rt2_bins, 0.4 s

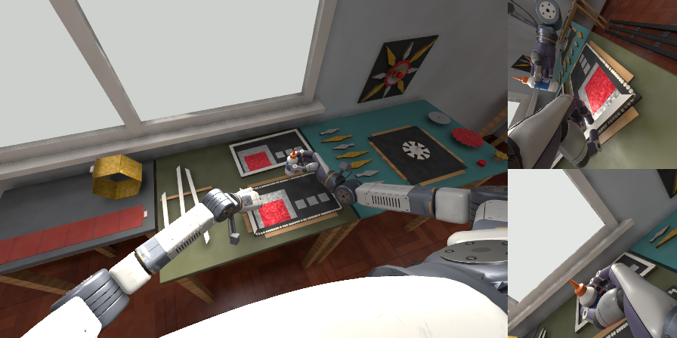R 559 -311 144, 52 83 -19, 85 -53 2, 29, tips 16 22 124, 21 67 125, 5 67 126, -13 68 121, -28 62 109. L 484 -116 24, 38 2 -92, -4 100 1, 3, tips 18 -33 106, 19 -58 109, 7 -44 68, -10 -41 61, -22 -40 56. Base. Camera 122 -23 725, 59 -19 -78, -30 -95 0

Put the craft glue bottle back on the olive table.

0 128 128 128 128 128 128 217 127 128 129 128 128 128 128 128 128 128 128 128 128 128 128 128 128 119 128 128 128 255 128 128 128 128 128 128 128 128 128 128 128 128 128 128 128 128 128 128
